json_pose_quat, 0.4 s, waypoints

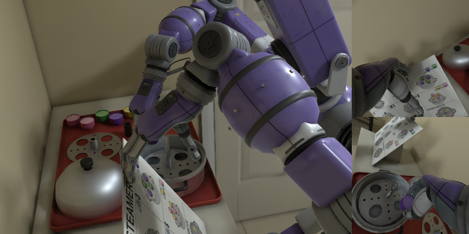R 488 -194 122, 0 -1 -100, 72 69 -1, 39, tips 15 19 124, 24 73 125, 7 73 126, -10 43 56. L 520 144 275, 0 0 -100, -100 0 0, 96, tips 15 12 123, 21 -106 124, 4 -106 125, -13 -107 122. Base. Camera 610 693 693, -18 -84 -51, -97 25 -7
{"right": {"position": [0.488, -0.194, 0.122], "rotation": [0.001, 0.394, 0.919, -0.007], "gripper": 0.039, "thumb": [0.015, 0.019, 0.124], "index": [0.024, 0.073, 0.125], "middle": [0.007, 0.073, 0.126], "ring": [-0.010, 0.043, 0.056]}, "left": {"position": [0.520, 0.144, 0.275], "rotation": [0.000, 0.707, -0.707, 0.000], "gripper": 0.096, "thumb": [0.015, 0.012, 0.123], "index": [0.021, -0.106, 0.124], "middle": [0.004, -0.106, 0.125], "ring": [-0.013, -0.107, 0.122]}, "base": [0.000, 0.000, 0.000]}

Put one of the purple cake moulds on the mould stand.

{"right": {"position": [0.495, -0.181, 0.115], "rotation": [0.002, 0.380, 0.925, 0.001], "gripper": 0.025, "thumb": [0.016, 0.031, 0.122], "index": [0.023, 0.067, 0.124], "middle": [0.006, 0.067, 0.124]}, "left": {"position": [0.520, 0.143, 0.275], "index": [0.021, -0.107, 0.123]}}
